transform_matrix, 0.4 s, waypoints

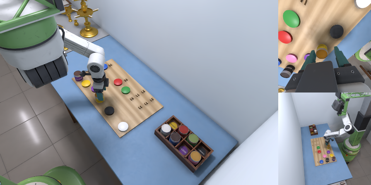R 560 167 95, 0 0 -100, -69 -72 0, 64. Base. Camera 279 -462 935, 42 47 -78, 77 -64 3
matrix: 0.722 -0.691 -0.002 0.560 -0.691 -0.722 -0.002 0.167 0.000 0.003 -1.000 0.095; gripper: 0.064
base: 0.000 0.000 0.000

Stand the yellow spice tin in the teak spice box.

matrix: 0.723 -0.691 -0.003 0.552 -0.691 -0.723 -0.001 0.197 -0.001 0.003 -1.000 0.092
